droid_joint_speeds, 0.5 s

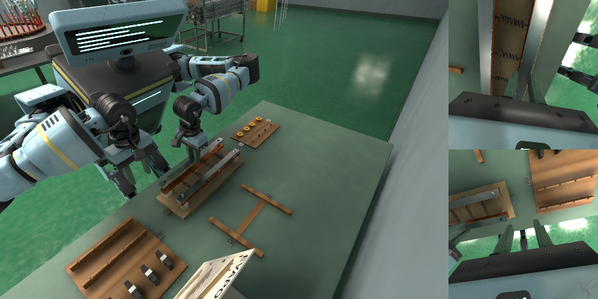R joints 129 49 -76 126 106 -103 80, 391 -195 185, 0 0 -100, 0 -100 0, 42. L joints 129 19 -96 118 95 -83 8, 383 24 82, 0 0 -100, -100 1 0, 22. Torso joints 354. Base. Camera 881 -410 674, -48 59 -65, 79 62 -2

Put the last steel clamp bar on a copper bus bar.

[0.00, 0.00, 0.00, 0.00, 0.00, 0.00, 0.00, 0.62, -0.04, 0.00, -0.04, 0.00, -0.06, 0.03, 0.00, 0.92, 0.000, 0.000, 0.000, 0.000]
